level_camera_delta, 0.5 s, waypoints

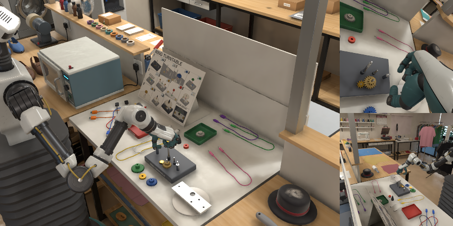R -59 943 1167, 1 100 1, 98 -1 20, 19, tips 17 23 107, 17 71 107, 6 43 74, -10 40 66, -21 39 59. Camera 1955, -2 55 83, 100 5 0

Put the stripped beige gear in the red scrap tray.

R502517527499538501501t500500500i499500500m500500500r500500499l500500500
